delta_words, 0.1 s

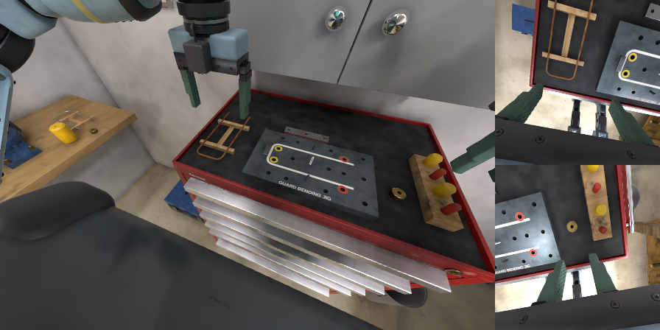R 334 184 145, 3 100 7, 93 0 -38, 36. L -58 181 304, 0 100 -1, 93 0 -38, 100. Base. Camera 342, 0 77 63, 100 0 0

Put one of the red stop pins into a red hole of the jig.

R right 34 down 40 near 2 tipaway 1 L left 8 down 26 away 41 tipaway 0
